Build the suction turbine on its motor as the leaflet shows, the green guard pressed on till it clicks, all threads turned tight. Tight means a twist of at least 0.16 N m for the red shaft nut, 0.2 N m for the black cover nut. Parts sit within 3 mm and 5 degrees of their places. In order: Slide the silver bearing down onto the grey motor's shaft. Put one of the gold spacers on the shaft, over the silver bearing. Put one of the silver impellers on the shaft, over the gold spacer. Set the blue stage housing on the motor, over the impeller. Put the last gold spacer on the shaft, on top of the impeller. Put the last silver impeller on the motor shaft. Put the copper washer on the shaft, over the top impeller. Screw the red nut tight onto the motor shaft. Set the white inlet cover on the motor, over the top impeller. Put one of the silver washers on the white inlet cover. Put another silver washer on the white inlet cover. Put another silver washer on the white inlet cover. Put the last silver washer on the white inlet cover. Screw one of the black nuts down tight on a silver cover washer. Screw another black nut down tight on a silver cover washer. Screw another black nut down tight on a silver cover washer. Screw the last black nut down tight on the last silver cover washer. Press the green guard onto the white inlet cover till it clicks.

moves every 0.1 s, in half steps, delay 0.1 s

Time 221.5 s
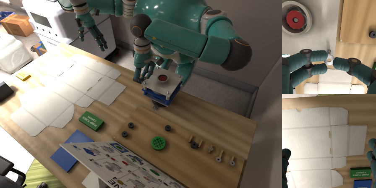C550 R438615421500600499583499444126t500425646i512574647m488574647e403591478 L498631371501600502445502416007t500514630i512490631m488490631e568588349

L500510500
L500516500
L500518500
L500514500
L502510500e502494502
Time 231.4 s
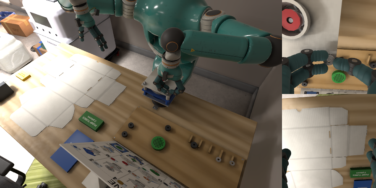C550 R438615421500600499583499444126t500425646i512574647m488574647e403591478 L521636356500600501584500445006t500515630i512491631m488491631e595587350

hold
hold
L500506500
L500510500
L500510500
L500506500i500502499
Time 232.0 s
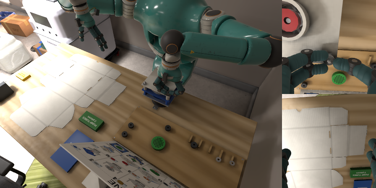C550 R438615421500600499583499444126t500425646i512574647m488574647e403591478 L521638356500600501584500445006t500515630i512491631m488491631e595588350

Lt500500499i500499499m500498499
L500502500t500505501i500492500m500492500
Lt500508501i500488500m500488500
L500500500t500507500m500489500
hold
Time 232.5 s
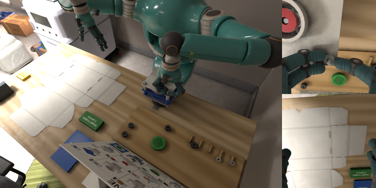C550 R438615421500600499583499444126t500425646i512574647m488574647e403591478 L521639356500600501584500445017t500519630i512485631m488485631e595588350

hold
hold
hold
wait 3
L500490500
L502480498500498500500
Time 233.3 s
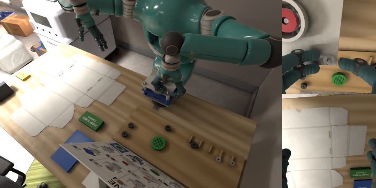C550 R438615421500600499583499444126t500425646i512574647m488574647e403591478 L521638356501600501584500445027t500523629i512479631m488478630e595588350

L507470493500484500500
L516466484500468500500
L529476466500452500500
L543490449500440500500e540490515
L551504444502432500500e545494516
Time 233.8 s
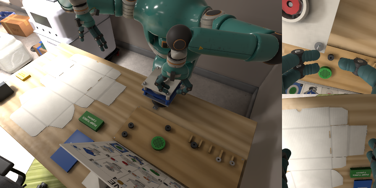C550 R438615421500600499583499444126t500425646i512574647m488574647e403591478 L526631350500600501596500471027t500523629i512479631m488478630e598586352

L549512445500428500500e542502514
L547522447500420500500e536504513
L547526447500416500500
L545528447500412500500
L545530449500408500500
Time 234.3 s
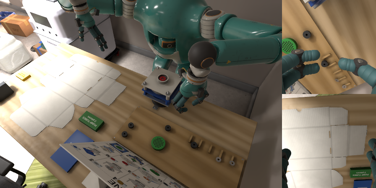C550 R438615421500600499583499444126t500425646i512574647m488574647e403591479 L540636335500600502590499544027t500523629i512479631m488478630e609586355

L545530449500408500500
L545532449500408498500
L545532449500406498500
L545532449498406500500e515502508
L545530449498410500500e511498507
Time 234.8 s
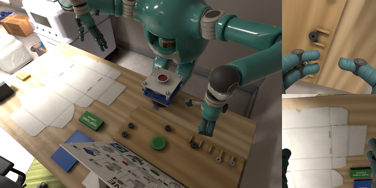C550 R438615421500600499583499444126t500425646i512574647m488574647e403591479 L552645320501600502522498598027t500523629i512479631m488478630e615589358

L545530449500412500500
L543532449500418500500
L543532449500422500500
L545530449498428500500
L543530449498436500500
